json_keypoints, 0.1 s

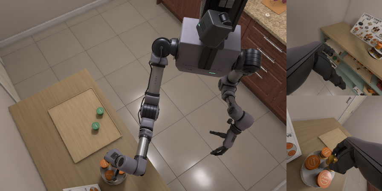R 572 -385 194, 0 0 -100, -52 -86 0, 24, tips 14 28 124, 22 68 125, 5 65 125, -12 43 56, -28 41 51. L 356 143 208, -2 -72 -69, -95 -20 23, 96, tips 15 12 123, 26 -105 124, 5 -106 125, -16 -106 122, -40 -102 103. Base. Camera 928 -177 1614, -49 -7 -87, -18 98 2
{"right": {"points": [572.9, -385.6, 313.8, 583.7, -366.5, 193.8, 561.1, -403.7, 193.8], "thumb": [14.4, 27.6, 124.0], "index": [22.3, 67.8, 125.0], "middle": [5.0, 64.5, 124.6], "ring": [-11.8, 43.1, 55.6], "little": [-27.8, 40.5, 50.5]}, "left": {"points": [358.8, 229.3, 291.2, 301.1, 131.4, 221.6, 411.5, 154.3, 194.5], "thumb": [15.0, 12.0, 123.1], "index": [25.9, -105.4, 124.4], "middle": [5.0, -106.2, 125.3], "ring": [-16.1, -106.3, 121.7], "little": [-39.7, -102.0, 103.2]}, "base": [0.0, 0.0, 0.000]}

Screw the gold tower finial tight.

{"right": {"points": [575.1, -386.2, 313.8, 582.9, -366.0, 193.7, 566.7, -407.6, 193.9], "thumb": [14.4, 26.6, 124.0], "index": [22.3, 68.6, 125.0], "middle": [5.0, 65.4, 124.6], "ring": [-11.6, 43.2, 55.6], "little": [-27.6, 40.6, 50.5]}, "left": {"points": [359.1, 229.1, 291.4, 301.4, 131.2, 221.8, 411.9, 154.0, 194.7]}}
